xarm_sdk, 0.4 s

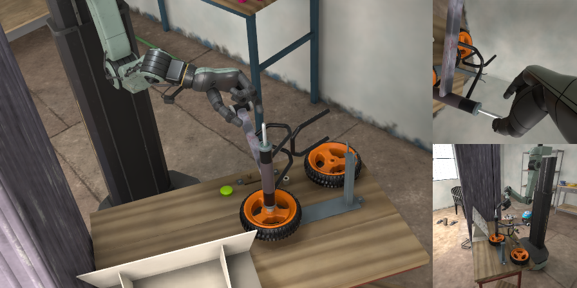R 613 163 1088, 87 15 -47, -17 99 -1, 32, tips 19 21 149, 20 91 150, 8 52 89, -14 49 80. Base. Camera 1581 -361 1959, -69 30 -66, 49 86 -12
arm.set_servo_cartesian([612.9, 163.1, 1087.9, -179.3, 62.2, -169.5])
arm.set_gripper_position(236)
arm.move_thumb(19.5, 20.7, 148.6)
arm.move_index(19.8, 91.3, 150.0)
arm.move_middle(7.8, 52.4, 89.3)
arm.move_ring(-13.6, 48.5, 79.8)
base.move(0.0, 0.0, 0.0)

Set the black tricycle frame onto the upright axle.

arm.set_servo_cartesian([613.0, 163.1, 1050.1, -179.3, 62.1, -169.5])
arm.set_gripper_position(237)
arm.move_thumb(19.4, 19.9, 148.7)
arm.move_index(19.7, 91.4, 150.0)
arm.move_middle(8.2, 52.4, 89.5)
arm.move_ring(-13.1, 48.5, 79.9)
base.move(-0.2, 0.0, 0.0)
